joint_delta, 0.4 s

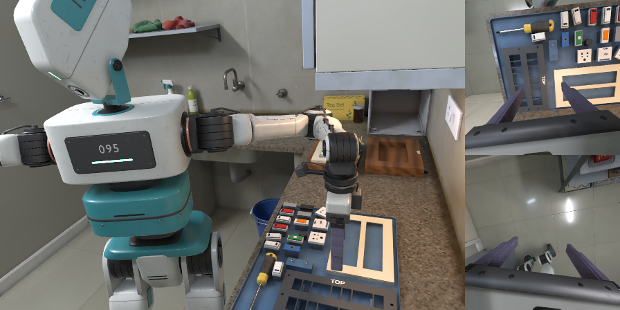R joints 107 63 -102 111 98 -90 -94, 420 -303 176, 0 0 -100, -62 -78 0, 128. L joints 108 120 -101 124 86 -100 78, 215 513 130, 0 0 -100, -96 29 0, 99. Torso joints 384. Base. Camera 854 350 666, -92 -8 -39, -5 99 -11

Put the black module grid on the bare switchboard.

R500497501500501499498500 L500507501503499503495500 B506500480
